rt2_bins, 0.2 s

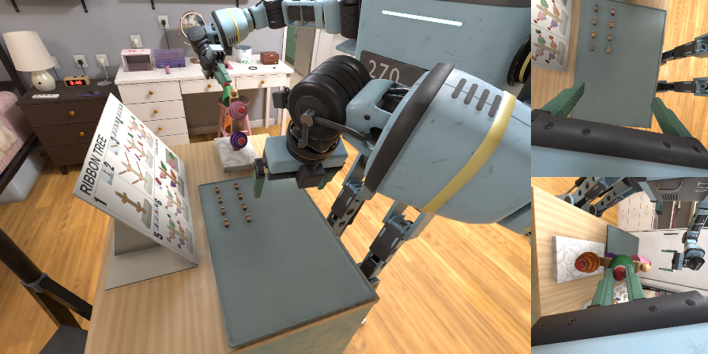R 328 -484 230, -15 86 -49, -21 46 86, 20. L 425 86 233, -9 -36 -93, -97 25 -1, 110. Base. Camera 637 368 530, -39 -68 -62, -88 47 4

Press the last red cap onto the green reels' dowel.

0 129 132 126 128 128 128 255 128 128 128 128 128 128 0 128 128 128
